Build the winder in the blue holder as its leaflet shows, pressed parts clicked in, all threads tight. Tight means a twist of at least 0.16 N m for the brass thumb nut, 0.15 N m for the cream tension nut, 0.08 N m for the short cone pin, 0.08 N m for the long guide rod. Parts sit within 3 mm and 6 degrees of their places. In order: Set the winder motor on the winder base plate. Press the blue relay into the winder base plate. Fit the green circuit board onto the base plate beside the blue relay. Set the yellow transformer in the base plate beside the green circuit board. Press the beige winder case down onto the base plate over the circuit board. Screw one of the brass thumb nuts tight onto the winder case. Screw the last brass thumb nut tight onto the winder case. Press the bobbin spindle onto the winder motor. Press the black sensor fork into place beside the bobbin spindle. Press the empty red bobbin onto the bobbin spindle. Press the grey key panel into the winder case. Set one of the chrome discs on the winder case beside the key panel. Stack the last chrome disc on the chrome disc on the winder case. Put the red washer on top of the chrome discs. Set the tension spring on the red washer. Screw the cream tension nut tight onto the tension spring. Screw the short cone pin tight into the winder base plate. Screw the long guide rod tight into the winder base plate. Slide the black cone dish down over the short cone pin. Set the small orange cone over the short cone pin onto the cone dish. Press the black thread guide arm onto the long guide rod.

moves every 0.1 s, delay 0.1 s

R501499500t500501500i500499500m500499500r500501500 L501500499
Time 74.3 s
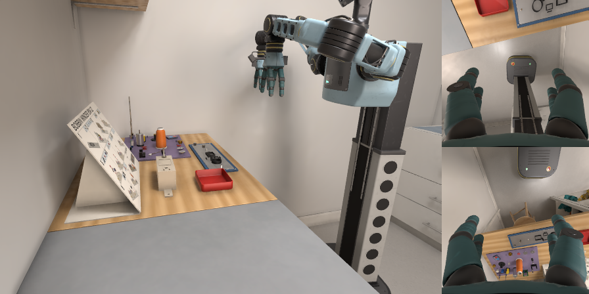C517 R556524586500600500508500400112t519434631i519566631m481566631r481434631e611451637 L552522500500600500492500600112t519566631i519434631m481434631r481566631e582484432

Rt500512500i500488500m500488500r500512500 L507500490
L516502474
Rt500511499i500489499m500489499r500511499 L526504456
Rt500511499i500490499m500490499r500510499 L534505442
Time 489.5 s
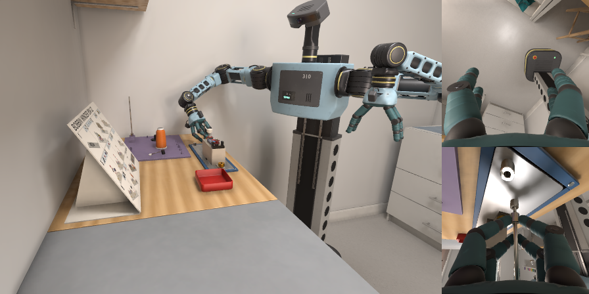C517 R489586571546578457568500574007t519488629i519512630m481506630r481496630e512512645 L622546449500600500429500571112t519566631i519434631m481434631r481566631e693514466

R501500501
R501501501
R500501501
hold
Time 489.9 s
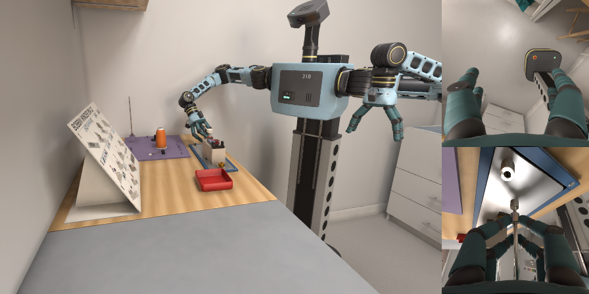C517 R489586571546578457568500574007t519488629i519512630m481506630r481496630e512512645 L622546449500600500429500571112t519566631i519434631m481434631r481566631e693514466

hold
hold
R501503501
R501505501
R501506500
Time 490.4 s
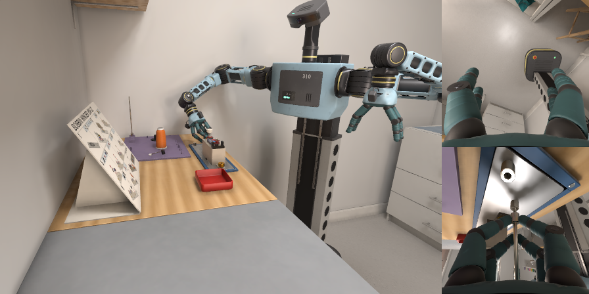C517 R489586571546578457568500574007t519488629i519512630m481506630r481496630e511512645 L622546449500600500429500571112t519566631i519434631m481434631r481566631e693514466

hold
hold
hold
hold
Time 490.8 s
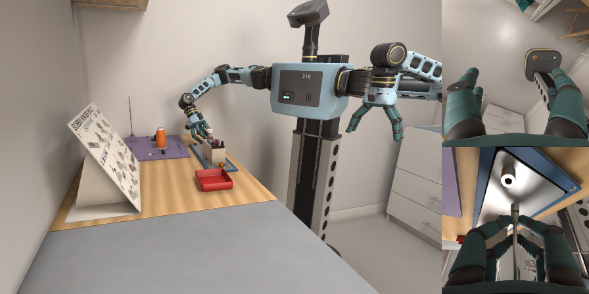C517 R488588571546578457568500574007t519488629i519511630m481506630r481496630e511513644 L622546449500600500429500571112t519566631i519434631m481434631r481566631e693514466

Rt500513495i500477487m500479487r500522486
R501500500t500504498i500492496m500492496r500508496
Rt500499500i500501500m500501500r500499500
Rt500497500i500503500m500503500r500497500
Rt500495500i500505500m500505500r500495500
R501499500t500490501i500509501m500512500r500486500
Rt500492501
Rt500498501i500504501m500509500r500490500
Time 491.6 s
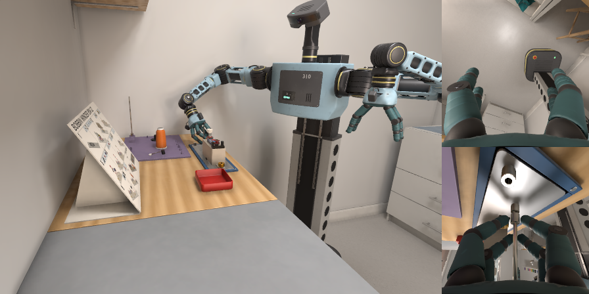C517 R489588571546578457568500574020t519481630i519517630m481512631r481489631e511513644 L622546448500600500429500571112t519566631i519434631m481434631r481566631e693514466

R501491501r500495500
R501476500
R501462500
R501454500
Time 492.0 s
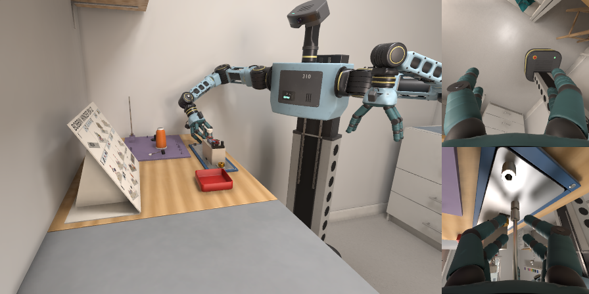C517 R489585571546578457568500574026t519479631i519521631m481521631r481480631e512512645 L622546448500600500429500571112t519566631i519434631m481434631r481566631e693514466

R502460500503494504500t500504500i500495500m500496500r500505500
R504475499508482512500
R506489499512471519500t500504500i500495500m500496500
R507499499514465524500t500503499i500495498m500496499r500505498
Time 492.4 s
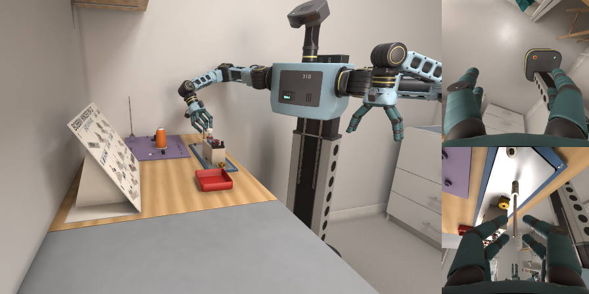C517 R489573571545581462563501577020t519482631i519518631m481518631r481482631e514510647 L623546449500600500429500571112t519566631i519434631m481434631r481566631e693514466

R507502501512463527500t500510497i500484494m500485495r500515494
R506503503509462529500t500502500i500495499m500496499r500504499
R506502504505462530500t500507498i500489496m500490496r500510496
R506502505502462530500t500495502i500507503m500506503r500492503
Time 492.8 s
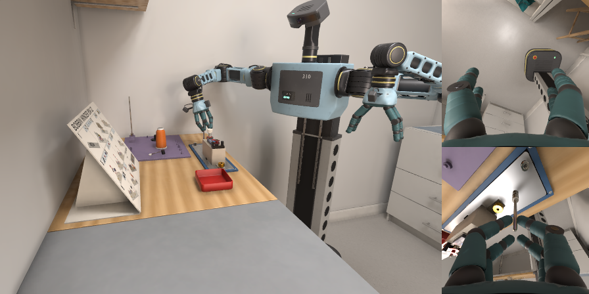C517 R491573571529595491527501596004t519489629i519509629m481509628r481492628e510511644 L622547448500600500429500571112t519566631i519434631m481434631r481566631e693514466

R504502506499456525500i500509503e511498510
R501501508498445515500i500510503m500507503
R497501510499435507500i500504501
R495500510500430502500i500500499
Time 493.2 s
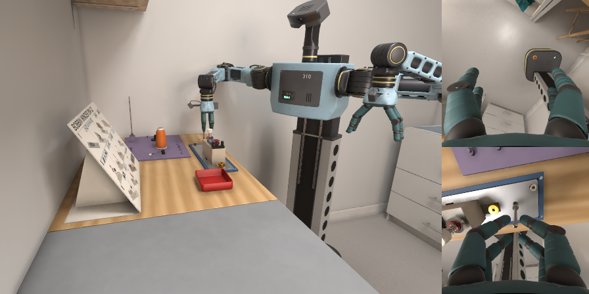C517 R491574573501600500478500598015t519485631i519516631m481514631r481486630e513510646 L623546448500600500429500571112t519566631i519434631m481434631r481566631e693514466

R493500509500428500500i500498499
R491500507500427499500
R490500505500427499500e501503502
R489500503500427500500
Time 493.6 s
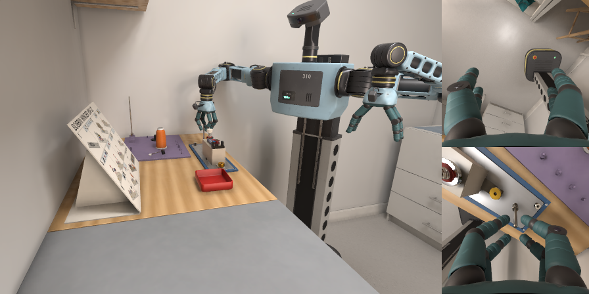C517 R489574576500600500414500552016t519484631i519516631m481515631r481484631e515509647 L622546449500600500429500571112t519566631i519434631m481434631r481566631e693514466

R489499500500427500500
R489500499500427500500
R492500498500439500500
R495500498500461500500
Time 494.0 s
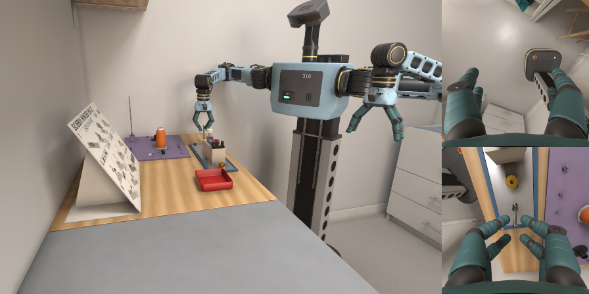C517 R485574577500600500404500472015t519484631i519516631m481515631r481484631e514510647 L622546449500600500429500571112t519566631i519434631m481434631r481566631e693514466

hold
hold
hold
hold
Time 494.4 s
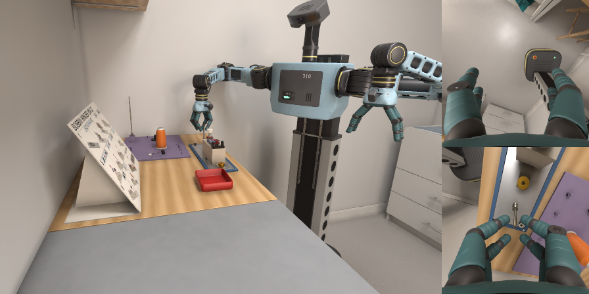C517 R484574576500600500419500441015t519484631i519516631m481515631r481484631e513510646 L622546448500600500429500571112t519566631i519434631m481434631r481566631e693514466

Rt500505500i500496500m500495500r500504500
hold
Rt500505500i500496500m500495500r500504500
Rt500505500i500496500m500495500r500504500
Rt500505500i500496500m500495500r500504500
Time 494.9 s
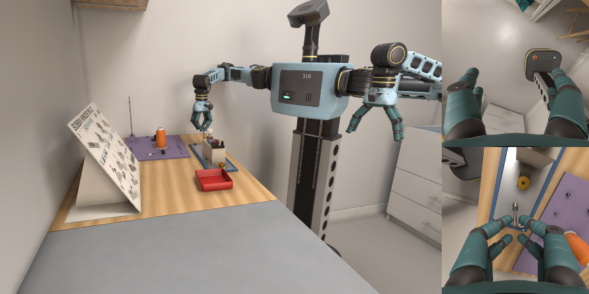C517 R484574576500600500419500441007t519489631i519512631m481511631r481488631e513510646 L622546448500600500429500571112t519566631i519434631m481434631r481566631e693514466

Rt500500499i500496500m500495500r500504500
Rt500499499i500498500m500496500r500504500
Ri500501500r500504500
Rt500503499i500497499m500497499r500502499
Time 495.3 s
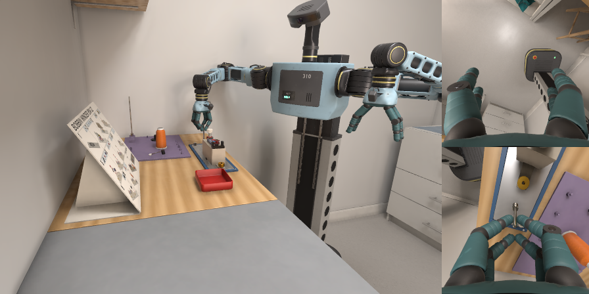C517 R484574576500600500419500441004t519489631i519510631m481506631r481492631e513510646 L622546449500600500429500571112t519566631i519434631m481434631r481566631e693514466

Rt500507497i500491496m500491495r500508496
Rt500511496i500485493m500485492r500513493
Rt500511495i500484492m500484491r500515492
Rm500485492
R502499502500513501500
R505499503500536501500
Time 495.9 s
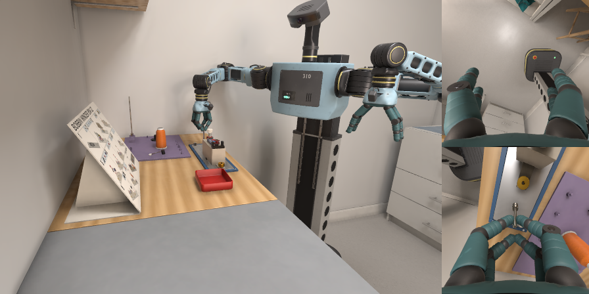C517 R484575576500600500419500442001t519491630i519508631m481504630r481493630e513510646 L622546448500600500429500571112t519566631i519434631m481434631r481566631e693514466

R509499504500557501500
R511499503499570500500e506501505
R512499501499574500500
R512499499499576500500
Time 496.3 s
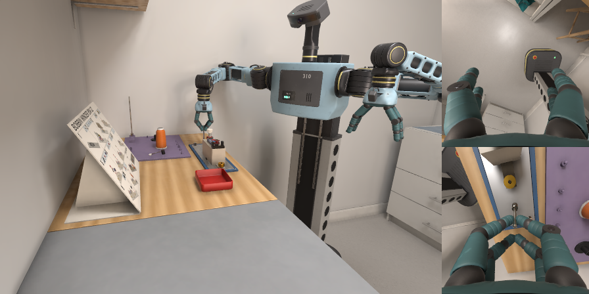C517 R486574577499600500400499499000t519491630i519508630m481504630r481493630e514509647 L622546449500600500429500571112t519566631i519434631m481434631r481566631e693514466

R511499496499576500500
R510499494499576500500
R509499492499576500500
R507499490499576500500
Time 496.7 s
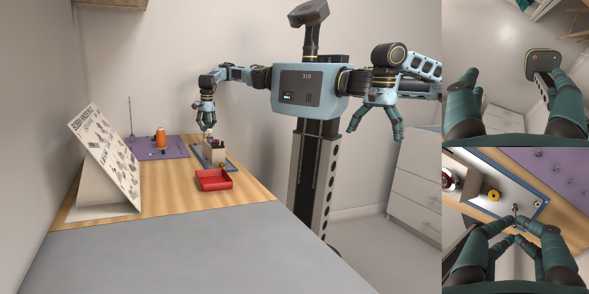C517 R490575575499600500434499575001t519491630i519508630m481504630r481493630e515509647 L623546448500600500429500571112t519566631i519434631m481434631r481566631e693514466

R505499489500576500500
R502499488499576500500
R499499489499576500500e490506492
R497499489499576500500e490507491
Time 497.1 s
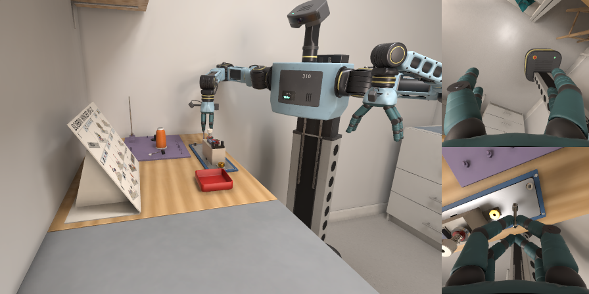C517 R491575572499600500513500599000t519491630i519508631m481504630r481493630e512510645 L622546449500600500429500571112t519566631i519434631m481434631r481566631e693514466

R495499490499576500500e490508491
R493499491500576500500
R491499493500575500500
R489499496500575500500
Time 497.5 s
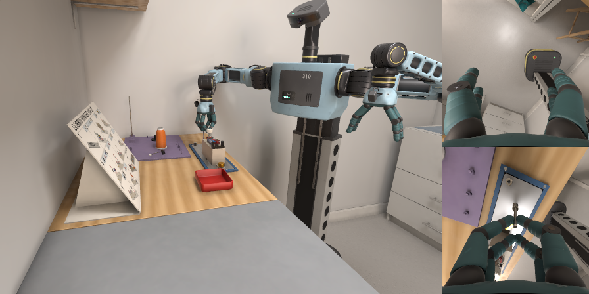C517 R489575569500600500584500554001t519492630i519508631m481504630r481493630e509512643 L622546449500600500429500571112t519566631i519434631m481434631r481566631e693514466

R489499498499575500500
R489499501499576501500
R489499503500576500500
R490499506500576500500
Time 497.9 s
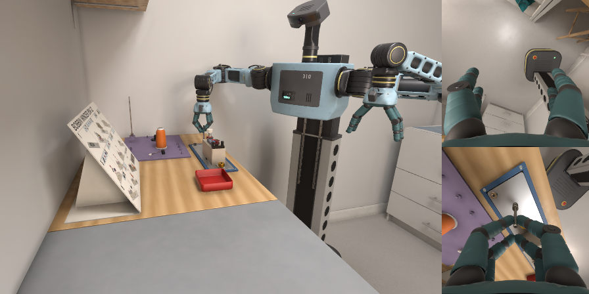C517 R485575568500600500596500472001t519492630i519508631m481504630r481493630e507512641 L622546448500600500429500571112t519566631i519434631m481434631r481566631e693514466

R491499508500576500500
R493499509500576500500
R496499507500550500500t500505499i500492497m500492497r500507497
R500499501500503500500t500501500i500501500m500499500r500500499
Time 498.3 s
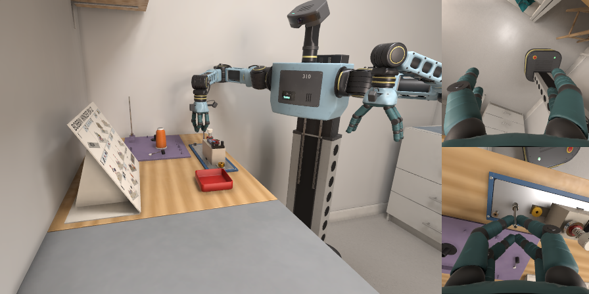C517 R482575570500600500542500409001t519492630i519508631m481504630r481493630e508512642 L622546448500600500429500571112t519566631i519434631m481434631r481566631e693514466

R504499495500459500500t500498500i500502500m500502500r500498500
R507499492500433500500t500496500i500504500m500504500r500496500
R510499492500424500500t500496500i500504500m500504500r500496500
R512499495500422501500i500503500m500505500
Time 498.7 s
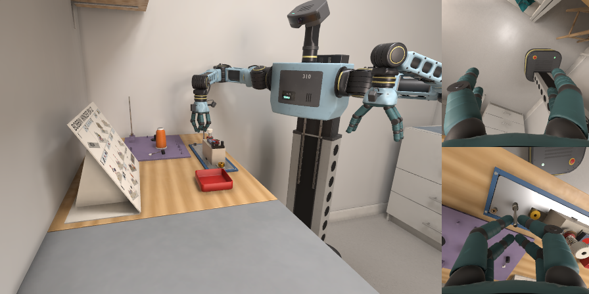C517 R483574569500600500573500432007t519488631i519512631m481507631r481490630e508512641 L622547448500600500429500571112t519566631i519434631m481434631r481566631e693514466

R513500498500422501500m500506500r500497500e499502500
R513500501500422501500t500499500i500501500m500505500r500497500e501503502
R513500503501422500500t500499500m500504500
R512500505501422500500
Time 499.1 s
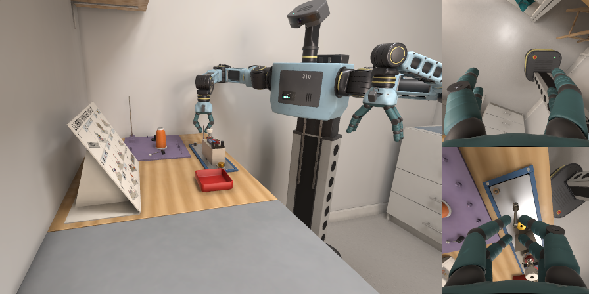C517 R487574568499600500599501513012t519486631i519514631m481513631r481486631e507512641 L622546448500600500429500571112t519566631i519434631m481434631r481566631e693514466

R510500508500422500500
R509499510500422500500
R507499511500422500500
R505499512501422500500
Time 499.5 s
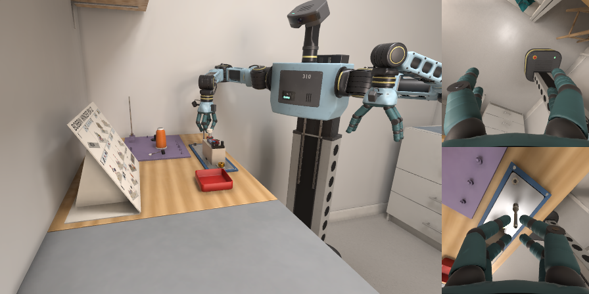C517 R490574570499600500553500585012t519486631i519514631m481515631r481485631e510511643 L622547448500600500429500571112t519566631i519434631m481434631r481566631e693514466

R501500513501422500500e510497509
R498500513500422500500e511499510
R496500512500422500500
R494499511500422500500
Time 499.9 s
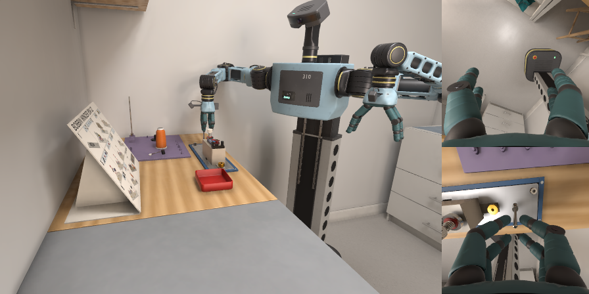C517 R491575574499600500467500595012t519486631i519514631m481515631r481485631e513510646 L622546448500600500429500571112t519566631i519434631m481434631r481566631e693514466

R492499509501422500500
R490499507501422500500
R489500504501422500500
R488500502500422500500e498503499
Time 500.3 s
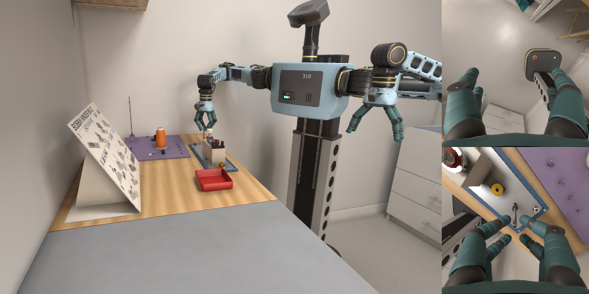C517 R488574577500600500406500535012t519486631i519514631m481515631r481485631e515509647 L622546448500600500429500571112t519566631i519434631m481434631r481566631e693514466

R488500499500422500500t500505500i500495500m500495500r500504500
R489499496500422500500
R494500497500448500500t500505500i500495500m500495500
R500500500500495500500t500499500i500495500m500495500r500504501
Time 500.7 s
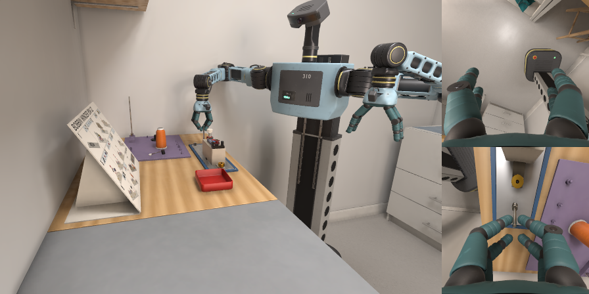C517 R484574576500600500413500450005t519489631i519511631m481511631r481488631e514510647 L622546449500600500429500571112t519566631i519434631m481434631r481566631e693514466

R506500504500540501500t500499500i500495500m500495500r500504501
R510499505500567501500i500500499m500495500r500504500
R513499503500576500500i500501500r500505500e505500504
R513499500499578500500t500505498i500493497m500495497r500506497
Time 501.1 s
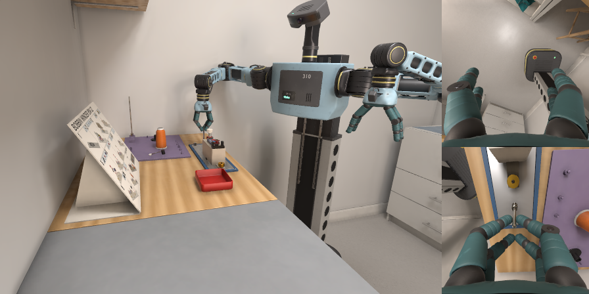C517 R486574577499600500401499485005t519488631i519509631m481506631r481492631e514509647 L622546448500600500429500571112t519566631i519434631m481434631r481566631e693514466

R513500498499578500500t500509496i500486494m500489494r500511494
R512500495499578500500t500511495i500482491m500485491r500515491
R510500493500578500500m500486492
R509499491500578500500t500509496i500483492r500514493
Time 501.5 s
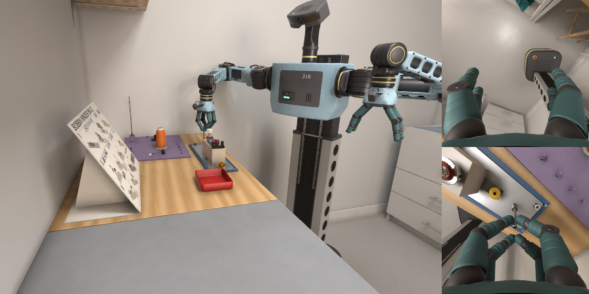C517 R489575576499600500426499567000t519491630i519508631m481505630r481494630e515509647 L622546448500600500429500571112t519566631i519434631m481434631r481566631e693514466

R506499490500578500500
R504499488499578500500e490506492
R502499490499565500500e492506494
R501499493499542500500
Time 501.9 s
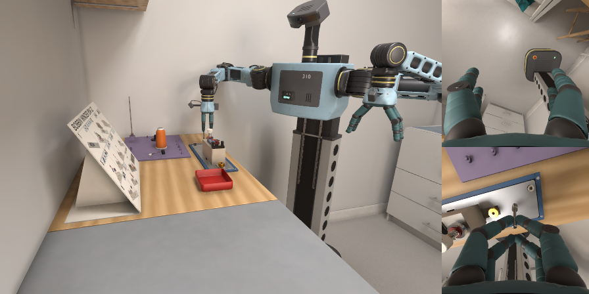C517 R491575573500600501494499600000t518491630i519507631m481505630r481494630e512510645 L622546449500600500429500571112t519566631i519434631m481434631r481566631e693514466

hold
hold
hold
hold
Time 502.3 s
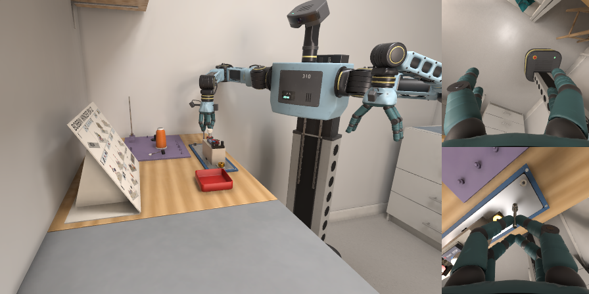C517 R491574571500600500530500595000t518491630i519508631m481505630r481494630e511511644 L622546449500600500429500571112t519566631i519434631m481434631r481566631e693514466

R500499496500524500500
R498499493500548500500
R495499491500568500500
R492499491499575500500
